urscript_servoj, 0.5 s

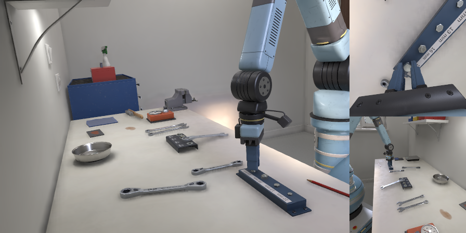R joints -61 30 3 127 -3 23 64, 382 444 45, 0 0 -100, -4 100 0, 19. Camera 217 1195 372, 46 -86 -22, -89 -46 -9
servoj([-1.0698, 0.5228, 0.0442, 2.2202, -0.0495, 0.4022, 1.1089])
rq_move(204)

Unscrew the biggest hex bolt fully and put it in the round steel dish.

servoj([-1.0198, 0.5240, 0.1055, 2.2181, -0.1291, 0.4086, 0.9387])
rq_move(255)
